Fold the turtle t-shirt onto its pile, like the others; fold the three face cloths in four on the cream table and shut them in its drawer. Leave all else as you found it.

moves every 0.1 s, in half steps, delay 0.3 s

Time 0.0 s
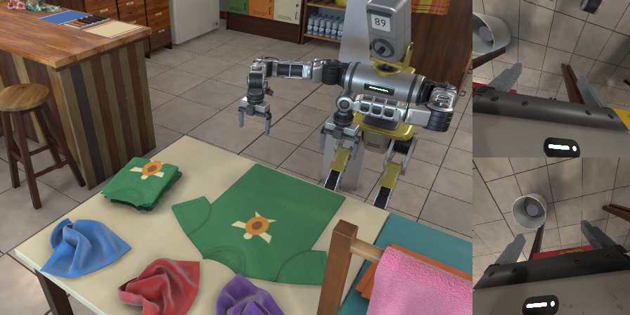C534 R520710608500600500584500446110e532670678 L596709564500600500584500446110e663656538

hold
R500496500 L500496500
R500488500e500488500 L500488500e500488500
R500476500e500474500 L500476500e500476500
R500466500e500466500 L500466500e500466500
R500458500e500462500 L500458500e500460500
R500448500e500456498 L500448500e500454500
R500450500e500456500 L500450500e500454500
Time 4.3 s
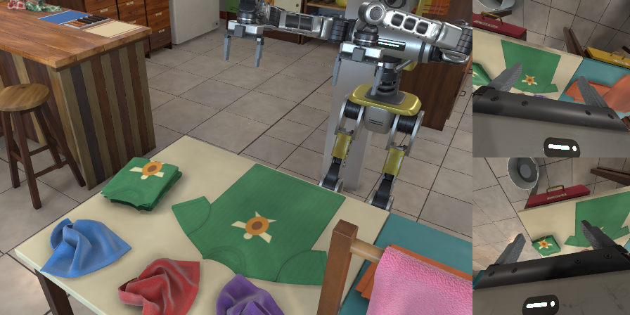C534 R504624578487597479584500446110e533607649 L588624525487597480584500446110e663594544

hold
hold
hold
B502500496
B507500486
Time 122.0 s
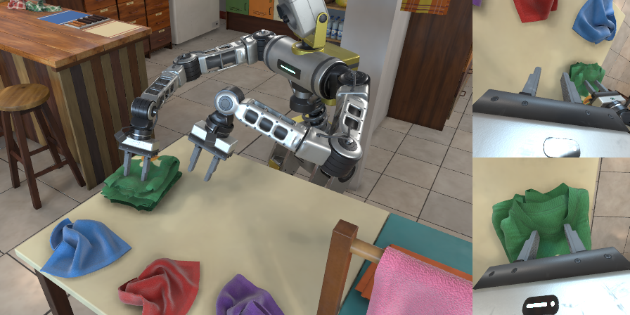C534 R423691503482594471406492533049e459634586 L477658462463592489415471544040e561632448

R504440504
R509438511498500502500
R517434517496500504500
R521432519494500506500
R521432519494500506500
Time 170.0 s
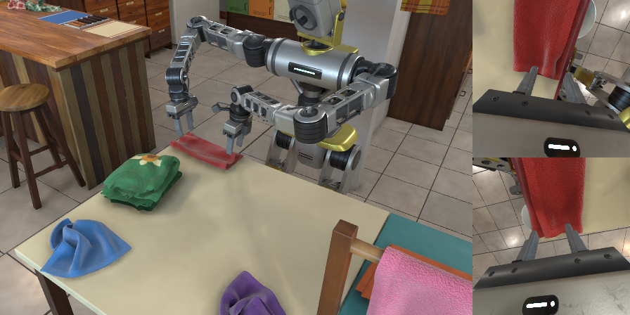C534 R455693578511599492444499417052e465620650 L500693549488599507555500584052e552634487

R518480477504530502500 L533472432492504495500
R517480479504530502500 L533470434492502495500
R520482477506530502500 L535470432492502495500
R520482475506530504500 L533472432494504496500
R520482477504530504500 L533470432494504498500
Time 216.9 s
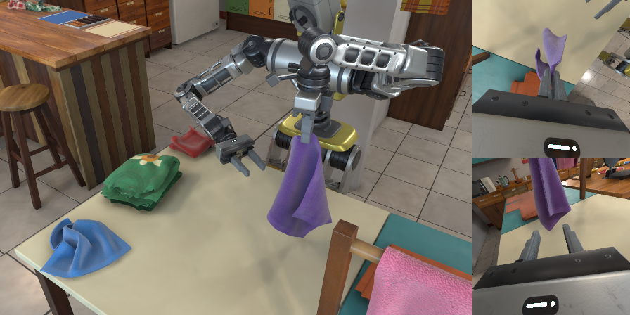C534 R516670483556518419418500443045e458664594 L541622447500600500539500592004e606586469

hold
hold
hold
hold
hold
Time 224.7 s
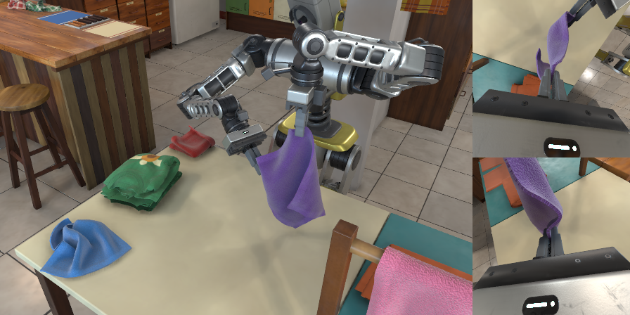C534 R518660472549558435420499440003e461655567 L538622455500600500544500590004e606585470

R461472563519484519500 L495520544502504504500
R457472563521484521500 L495520544502504504500
R458472561521484521500 L495520542504506504500
R458472561521484519500 L495520542504506504500
R459474565519486519500 L493520546504504504500
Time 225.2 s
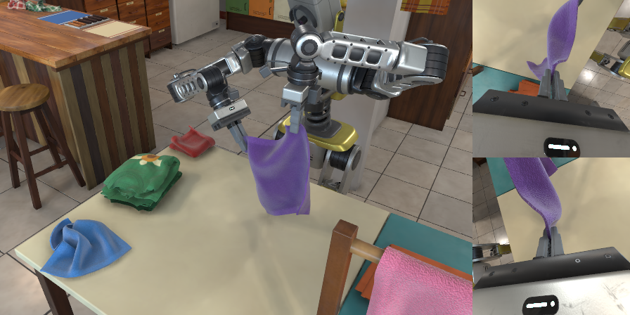C534 R507651489545577454430499428003e454642571 L536626466497600501548500588004e609585470

R469482570517488515500 L492522558504502502500
R479494573517492511500 L493524568506502498500
R483500575515494509500 L493524574508502499500
R483500575516494507500e485482545 L493524574510502499500
R483500575516494507500e484472551 L495526574510502499500
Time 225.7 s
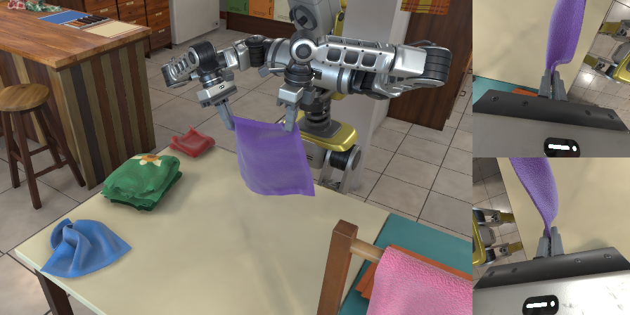C534 R497645507536590474440501420003e450634577 L535632480494600505551499586004e609586469

R483500575515494509500e486468553 L493526572508502499500
R483500575516494507500e490468551 L493524574508502499500e474492506
R483498573518494507500e492468554 L493524574510502499500e471492508
R483498573516496507500e496470552 L493524572510502499500
R483500575515496509500e498482552 L493526572508502499500
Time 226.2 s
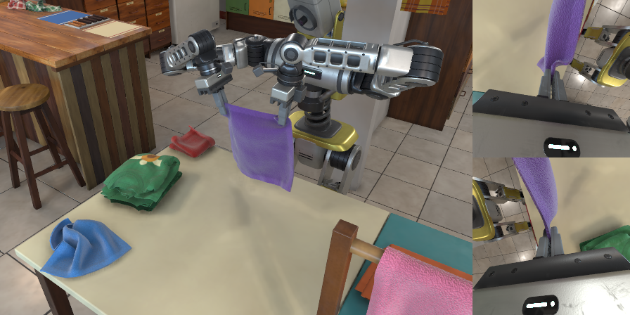C534 R492645528529595489443508418003e446627592 L533639500496599513552491585004e603585470

R483500575515494509500e501486550 L493526574508502499500
R485498569516494507500e503480548 L493524570508502499500
R491498541e504482532 L497514542506500498500
R497500514504498500500e501494512
hold
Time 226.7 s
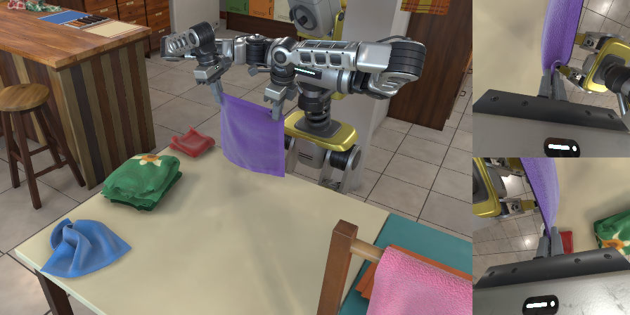C534 R488645549522598504446515417003e446621606 L531646521497598520553484583004e593584473

hold
hold
hold
hold
hold
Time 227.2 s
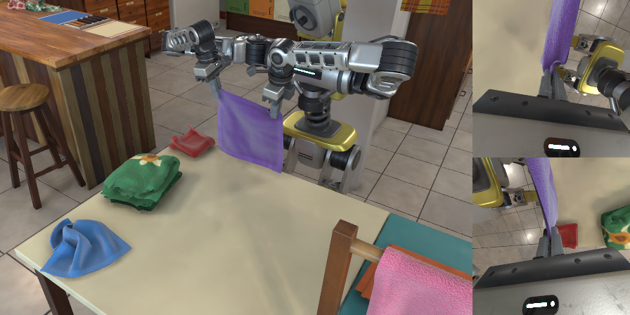C534 R487645552521598507447517417003e446620608 L531648524498598522553483583004e592584473

hold
hold
hold
hold
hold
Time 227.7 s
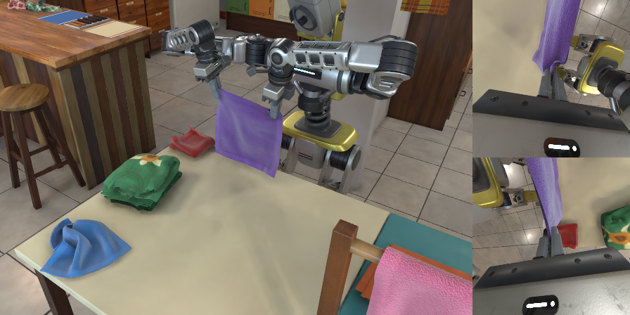C534 R487645552521598507447517417003e446620608 L531648524498598522553483583004e592584473

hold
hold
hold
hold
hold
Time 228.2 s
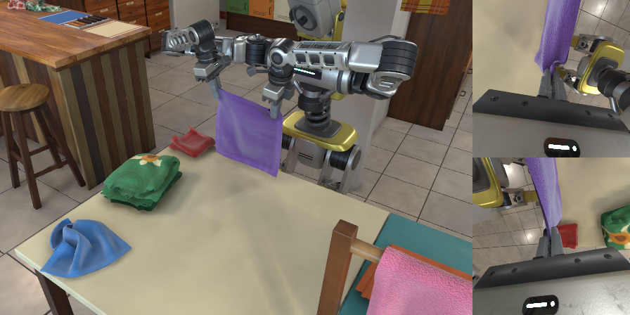C534 R487645552521598507447517417003e446620608 L531648524498598522553483583004e592584473

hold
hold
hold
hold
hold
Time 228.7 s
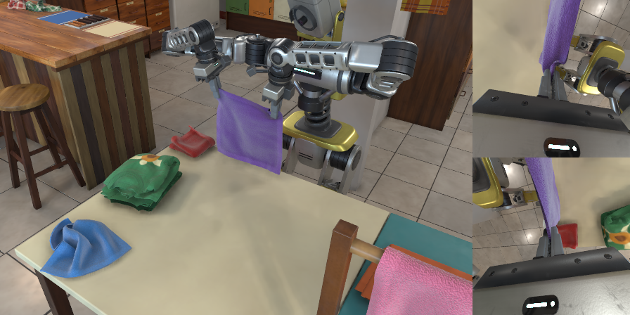C534 R487645552521598507447517417003e446620608 L531648524498598522553483583004e592584473

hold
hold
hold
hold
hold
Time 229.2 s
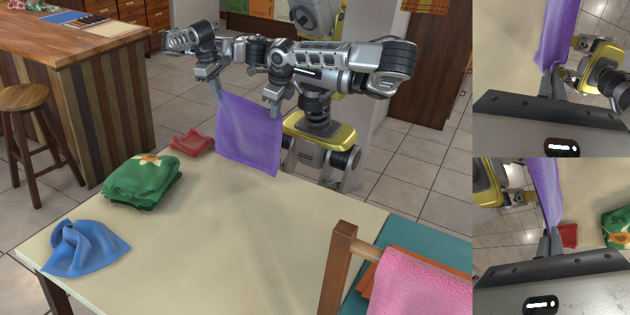C534 R487645552521598507447517417003e446620608 L531648524498598522553483583004e592584473

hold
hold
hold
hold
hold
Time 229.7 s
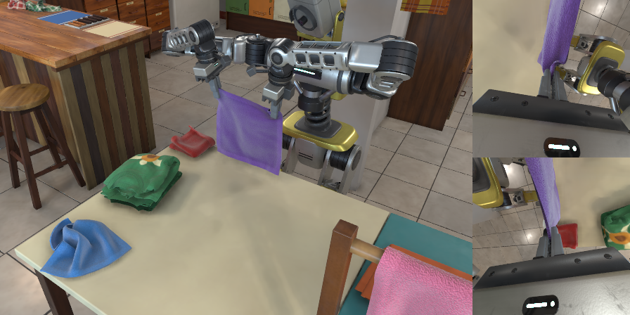C534 R487645552521598507447517417003e446620608 L531648524498598522553483583004e592584473

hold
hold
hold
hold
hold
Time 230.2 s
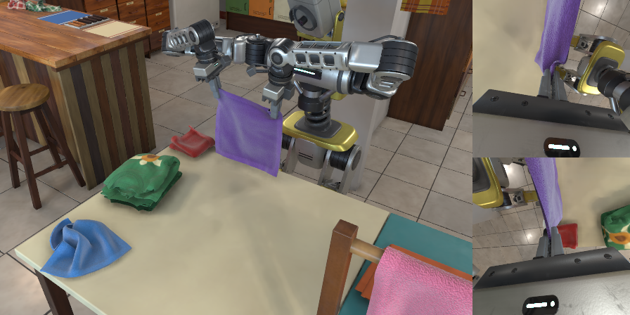C534 R487645552521598507447517417003e446620608 L531648524498598522553483583004e592584473

R498510498 L498512498
R496522494 L496524494
R494528494 L495528492502502500500
R495528492 L493526491
R489528483 L489526483500500500500
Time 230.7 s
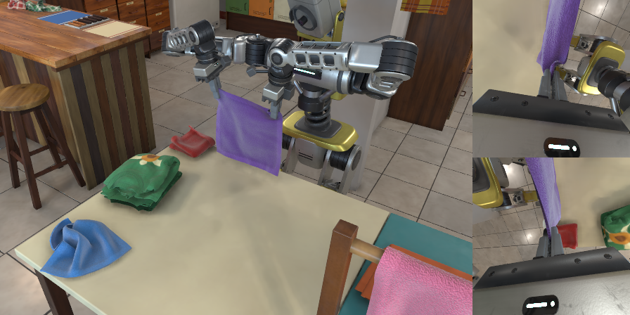C534 R487647552521598507447517417003e446621608 L531649524498598522553483583004e591585472

R484526475498500502500 L484528475498500502500
R482526471 L482528471498500502500
R480526469498500502500 L482526469496500502500
R480528469498500502500 L480526469
R482526471496500502500 L480526471498500502500
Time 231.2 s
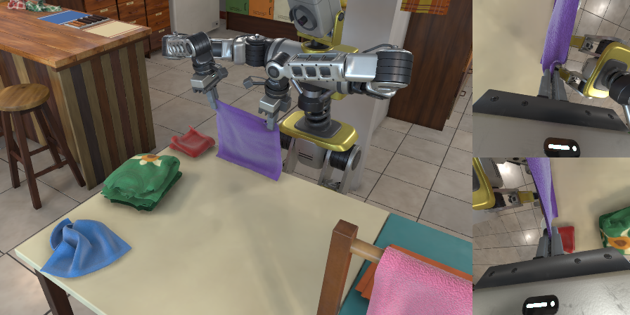C534 R484654547520598506447516417003e446624606 L527657519497598521554484583004e589590470

R484526475496500502500 L484528473498500502500
R486526477 L486528477496500502500
R486528477498500502500 L485528479496500502500
R485528479496500504500 L485526479
R485526479 L488526477498500502500
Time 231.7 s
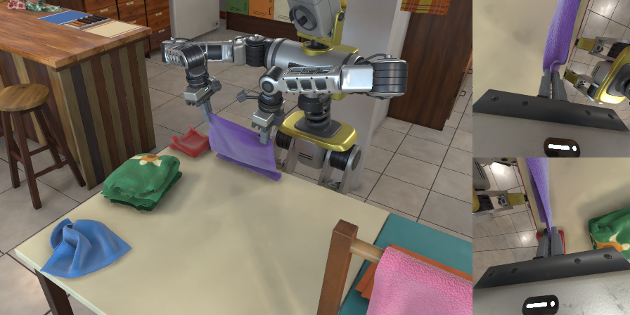C534 R479662539519598504446514417003e446627603 L522665511495598519554487583004e587594469

R485526479496500502500 L488528477496500504500
R486528477496500502500 L486528477
R486528477496500502500 L485526479496500502500
R486528477496500502500 L487528479496500502500e490506501
R485526479496500504500 L486528477
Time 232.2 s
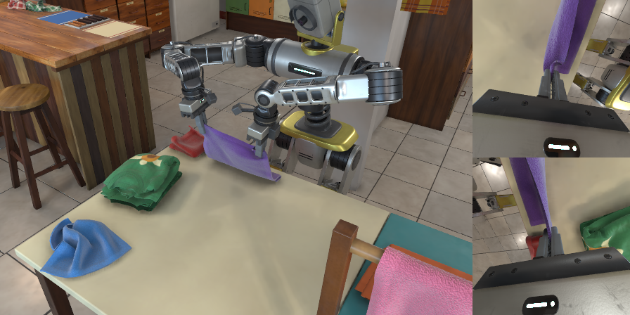C534 R475670533517599501446510416003e446630600 L518672505493599516554490584004e585599468

R487526479 L485526479496500502500
R487526479498498502500 L487524479496500504500
R493516487 L493516487
R498504496498500502500
L500500500
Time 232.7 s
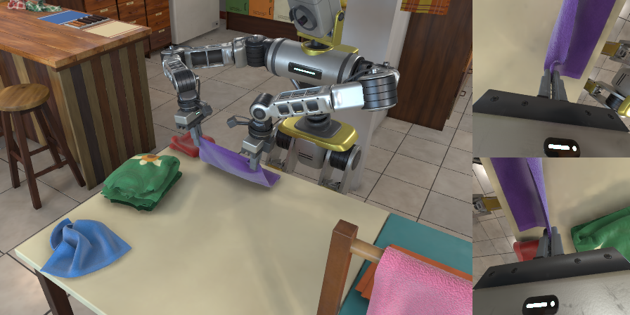C534 R471677527515599498446507416003e446633597 L514680499492599513554494584004e582602467

hold
hold
hold
R505506512498500500500 L505504508494502504500
R510512523496502502500 L509510517489504507500
R514512527494502504500 L511512521487504507500
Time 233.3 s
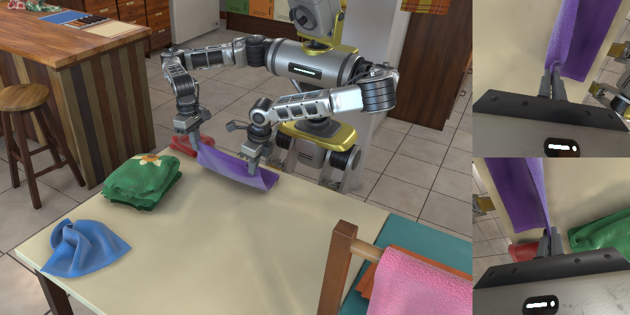C534 R470679526514599497446506416003e446633597 L514681498491599512554494584004e582602467

R514512527496502502500 L513512519487502507500
R514514527496502502500 L511514519487502507500
R514514525496502502500 L511514519487502507500
R512516523496502502500 L513514519490502505500
R513520521 L513516519492500505500
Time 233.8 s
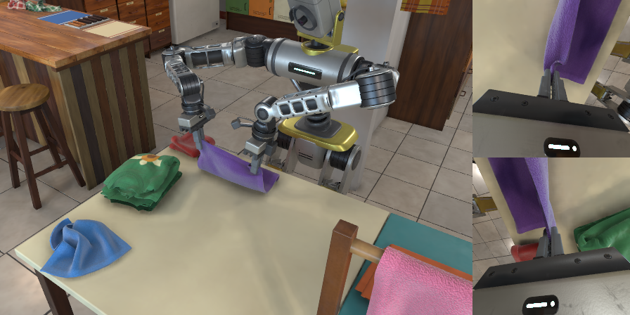C534 R473682532513599494444502417003e446634606 L516684502485599503556506583004e581599469

R513520521498500502500 L513518517492500505500
R513520521 L511516517492500505500
R513522519498500502500 L511516517490500505500
R513522521 L513518517490500505500
R513520521498500502500 L513518517492500505500
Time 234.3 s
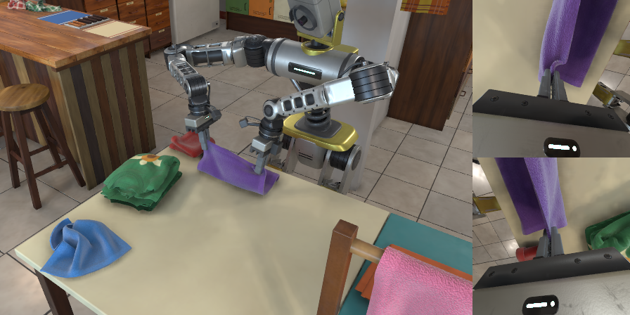C534 R477687538511599491444498418003e447635612 L520689507480598494556516581004e578597471

R513520519496500502500 L513516517492500505500
R513522519 L513518517492500505500e477504512
R513524519 L511520515490500505500
R511524517 L511520515490500505500
R511522517498500502500 L511520515491500507500
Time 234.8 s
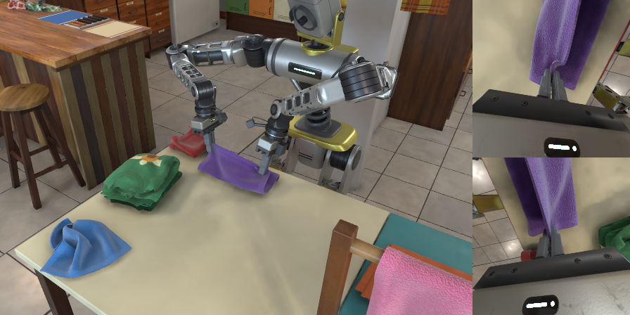C534 R481693544510599489444496418003e449636617 L523693512474596486555526579004e572598474

R511522517 L511520515491500507500
R511522517 L509518513492500505500
R505514510 L505510508494500504500
hold
hold
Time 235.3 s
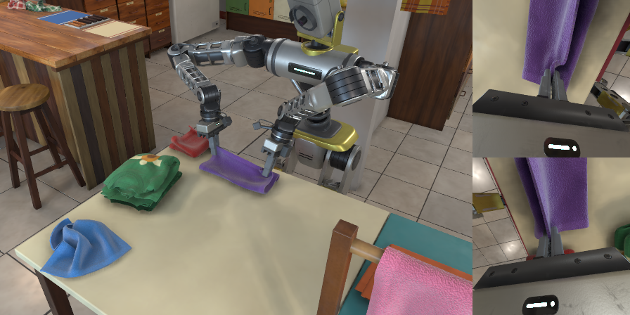C534 R484699549509599488444495418003e450637621 L526699516469592478553536577004e565603477

L500500498
hold
hold
R497474492e497486490 L500480496509498493500
R495450484502498498500 L501458492517496487500
R495440480504496498500 L501450492521496485500
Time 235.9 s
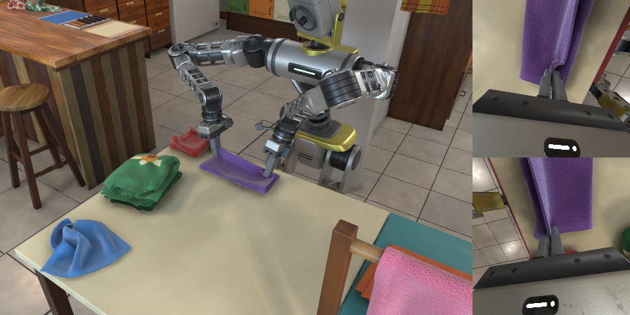C534 R485701550509599488444495418003e450637621 L527700517468592477553538576004e564604477

R495442480504498498500 L498450494523498486500
R493442481504498498500 L496450496523498488500e549470485
R495440484504498498500 L500448498521496487500e543478489
R502436498506498496500 L506440506519498487500e539482491
R509432513508498495500 L509434515517500489500e537482493
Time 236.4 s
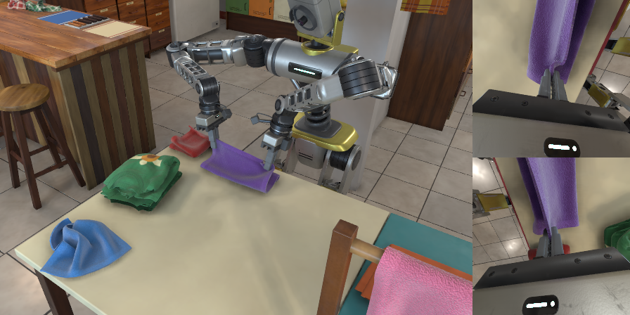C534 R483687545511599491445498417003e448633615 L526688515479598492554518582004e577594473

R513430519508500495500 L511432519515500491500e532484494
R513430519511500493500 L513432521515500489500e526488496
R513430519511500493500 L513432519515500489500e524488498
R513430519510500495500 L513432519515500489500e522490498
R513430519510500495500 L513430521515500491500e518490499
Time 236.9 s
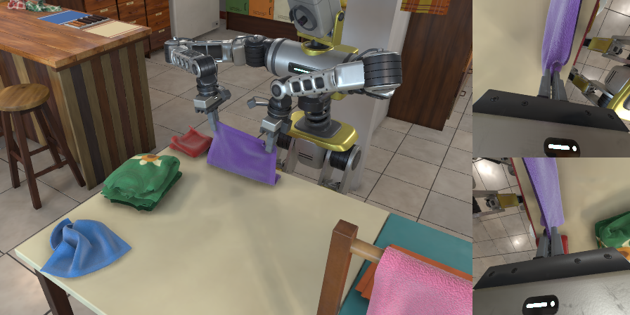C534 R485668547515599497446506416003e447627612 L529670518489599508554500584004e587589471

R515434521511500493500 L513434521515500491500e514490501
R520456531513500491500 L518456529515500489500e506494502
R525478540513498491500 L525480540515500489500
R527488544515500493500 L529488546513500491500
R529488546515500493500 L529488546513500491500
